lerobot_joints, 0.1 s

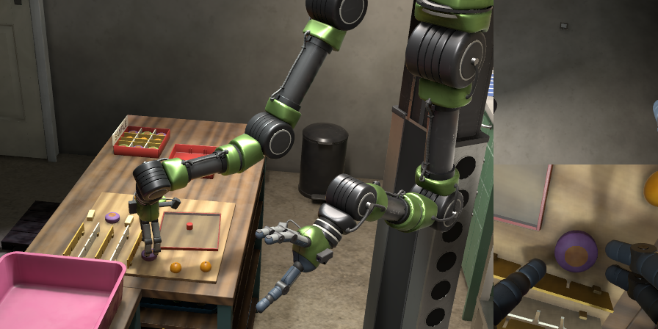R joints -12 25 65 -39 -99 -79, 602 -183 53, 0 0 -100, 4 100 0, 49, tips 0 -33 146, 12 32 146, -12 32 147. L joints 20 -15 135 0 -69 0, 531 384 333, 94 34 0, 0 0 -100, 126, tips 0 75 145, 12 -74 147, -12 -74 147. Torso joints 679. Base. Camera 946 1251 1023, -35 -82 -45, -92 38 3
{"right_j1.pos": -11.6, "right_j2.pos": 24.7, "right_j3.pos": 65.1, "right_j4.pos": -39.0, "right_j5.pos": -98.5, "right_j6.pos": -79.3, "right_grip.pos": 38, "right_thumb_x.pos": 0.0, "right_thumb_y.pos": -33.4, "right_thumb_z.pos": 145.5, "right_index_x.pos": 11.5, "right_index_y.pos": 32.3, "right_index_z.pos": 146.1, "right_middle_x.pos": -11.5, "right_middle_y.pos": 32.1, "right_middle_z.pos": 146.6, "left_j1.pos": 20.0, "left_j2.pos": -15.4, "left_j3.pos": 134.7, "left_j4.pos": 0.1, "left_j5.pos": -68.9, "left_j6.pos": 0.2, "left_grip.pos": 100, "left_thumb_x.pos": 0.0, "left_thumb_y.pos": 75.2, "left_thumb_z.pos": 145.4, "left_index_x.pos": 11.5, "left_index_y.pos": -74.0, "left_index_z.pos": 146.6, "left_middle_x.pos": -11.5, "left_middle_y.pos": -74.0, "left_middle_z.pos": 146.6, "t1.pos": 679.3, "forward.pos": 0.0, "left.pos": 0.0, "turn_left.pos": 0.0}

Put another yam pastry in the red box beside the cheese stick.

{"right_j1.pos": -11.5, "right_j2.pos": 24.7, "right_j3.pos": 65.1, "right_j4.pos": -39.0, "right_j5.pos": -98.5, "right_j6.pos": -79.4, "right_grip.pos": 39, "right_thumb_x.pos": 0.0, "right_thumb_y.pos": -33.6, "right_thumb_z.pos": 145.6, "right_index_x.pos": 11.5, "right_index_y.pos": 32.6, "right_index_z.pos": 146.2, "right_middle_x.pos": -11.5, "right_middle_y.pos": 32.4, "right_middle_z.pos": 146.6, "left_j1.pos": 19.9, "left_j2.pos": -15.4, "left_j3.pos": 134.7, "left_j4.pos": 0.0, "left_j5.pos": -68.9, "left_j6.pos": 0.2, "left_grip.pos": 100, "left_thumb_x.pos": 0.0, "left_thumb_y.pos": 75.2, "left_thumb_z.pos": 145.4, "left_index_x.pos": 11.5, "left_index_y.pos": -74.1, "left_index_z.pos": 146.5, "left_middle_x.pos": -11.5, "left_middle_y.pos": -74.1, "left_middle_z.pos": 146.5, "t1.pos": 679.3, "forward.pos": 0.1, "left.pos": -0.1, "turn_left.pos": 0.0}
